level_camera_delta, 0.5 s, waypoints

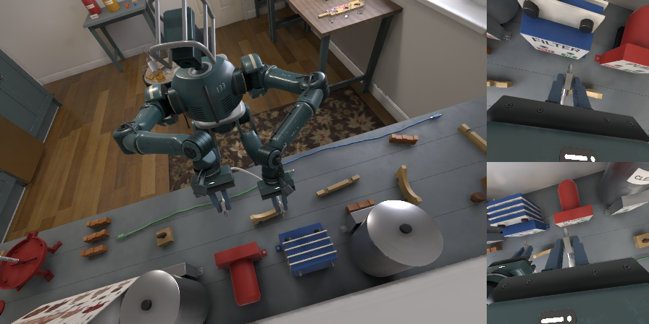R -170 588 250, 10 91 -41, -97 0 -23, 19. L -4 726 290, 10 91 -40, -97 0 -24, 19. Base. Camera 880, -15 82 56, 98 19 0

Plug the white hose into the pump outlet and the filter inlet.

R500500500500500500481 L506575470499500500481 B500500500
